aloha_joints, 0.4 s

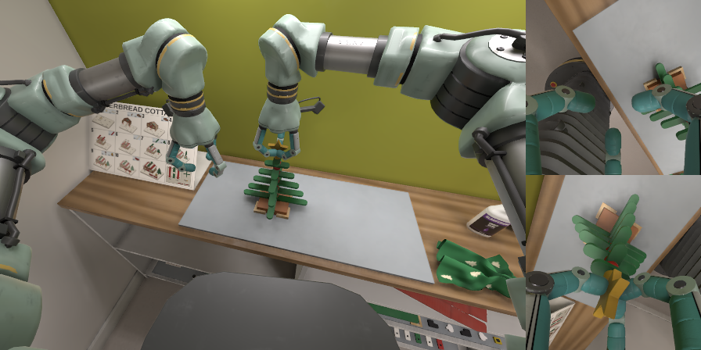R joints 107 8 -98 80 -106 105 44, 516 17 217, 0 1 -100, -99 13 0, 7, tips 0 -14 129, 6 8 130, -6 8 130. L joints 94 40 -76 112 -129 132 19, 446 180 220, 0 0 -100, 99 -11 0, 42, tips 0 29 132, 25 -14 132, -25 -15 132. Torso joints 255. Base. Camera 104 10 568, 69 7 -72, 11 -99 0
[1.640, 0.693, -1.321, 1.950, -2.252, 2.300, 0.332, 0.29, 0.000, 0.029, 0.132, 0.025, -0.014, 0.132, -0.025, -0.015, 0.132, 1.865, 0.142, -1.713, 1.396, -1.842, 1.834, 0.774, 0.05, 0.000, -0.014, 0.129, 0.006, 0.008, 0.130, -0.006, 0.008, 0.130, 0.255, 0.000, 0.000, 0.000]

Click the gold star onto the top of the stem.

[1.641, 0.693, -1.321, 1.948, -2.251, 2.301, 0.330, 0.29, 0.000, 0.030, 0.132, 0.024, -0.014, 0.132, -0.024, -0.015, 0.133, 1.861, 0.141, -1.716, 1.395, -1.838, 1.836, 0.772, 0.00, 0.000, -0.002, 0.123, -0.006, -0.003, 0.118, 0.005, -0.003, 0.118, 0.255, 0.000, 0.000, 0.000]
